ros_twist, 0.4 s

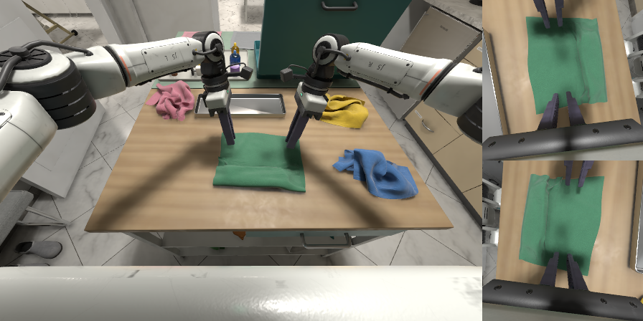R 521 -160 872, -22 17 -96, 97 -7 -23, 20. L 536 33 872, -22 -17 -96, -98 5 21, 20. Base. Head 0 55. Camera 142 0 1310, 57 0 -82, 0 -100 0

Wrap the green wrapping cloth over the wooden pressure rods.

right_twist: {linear: {x: 0.095, y: -0.071, z: -0.016}, angular: {x: -0.28, y: -0.38, z: 0.01}}
right_gripper: {position: 0.026}
left_twist: {linear: {x: 0.108, y: 0.039, z: -0.017}, angular: {x: 0.28, y: -0.38, z: -0.03}}
left_gripper: {position: 0.026}
cmd_vel: {linear: {x: 0.000, y: 0.000}, angular: {z: 0.000}}
head: {pan: 0.00, tilt: 0.00}
